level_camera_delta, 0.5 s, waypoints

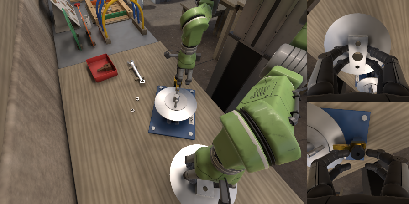R 132 502 508, 0 100 0, 8 0 100, 33, tips 19 -25 130, 18 25 131, -18 24 131, -18 -25 130. L 133 442 86, 0 100 0, -99 0 16, 35, tips 19 25 146, 18 -26 146, -18 -26 146, -18 25 146. Base. Camera 1416, 0 80 60, 100 0 0

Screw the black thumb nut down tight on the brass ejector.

R492501517500373500497t500500500i500497500m500490500r500508501 L500498500500500500485t500463482i499552465m501552465r501449466 B500500500
